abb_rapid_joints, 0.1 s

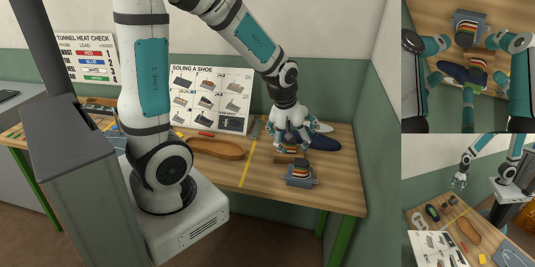R joints 3 -1 136 0 25 -80, 490 -18 208, 34 -1 -94, 20 98 6, 79, tips 0 -48 146, 45 -15 147, 28 38 147, -28 39 146, -46 -15 147. Torso joints 680. Camera -105 -439 692, 44 71 -54, 82 -57 -8
MoveAbsJ [2.5,-1.3,136.0,0.2,25.5,-80.5], vmax, fine, tool0;
g_MoveTo 79.5;
Set_thumb [0.0,-47.9,146.5];
Set_index [45.2,-14.5,147.0];
Set_middle [27.8,38.2,146.6];
Set_ring [-28.4,38.7,146.5];
Set_little [-46.2,-15.0,146.8];
Set_torso [680.3];

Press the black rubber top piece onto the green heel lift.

MoveAbsJ [2.6,-3.2,137.6,0.4,25.3,-80.7], vmax, fine, tool0;
g_MoveTo 80.3;
Set_index [45.7,-14.6,146.9];
Set_middle [28.1,38.6,146.5];
Set_ring [-28.6,39.3,146.4];
Set_little [-46.2,-15.1,146.8];
